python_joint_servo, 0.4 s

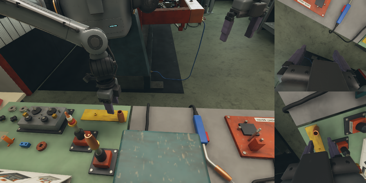R joints 112 4 -120 102 -58 16 118, 427 5 992, 0 -1 -100, 93 -37 0, 49. L joints -2 132 -2 105 -73 39 111, 375 521 1211, 0 0 -100, 0 -100 0, 94. Torso joints 454. Base. Camera 840 70 1451, -72 8 -69, 17 98 -6
right.servo_j([1.958, 0.068, -2.098, 1.774, -1.018, 0.287, 2.056])
right.gripper.move(0.049)
left.servo_j([-0.028, 2.310, -0.039, 1.830, -1.272, 0.689, 1.933])
left.gripper.move(0.094)
torso.move(0.454)
base.move(0.000, 0.000, 0.000)

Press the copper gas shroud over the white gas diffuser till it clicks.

right.servo_j([1.901, -0.008, -2.127, 1.730, -0.971, 0.244, 1.991])
left.servo_j([-0.027, 2.309, -0.039, 1.830, -1.272, 0.689, 1.933])
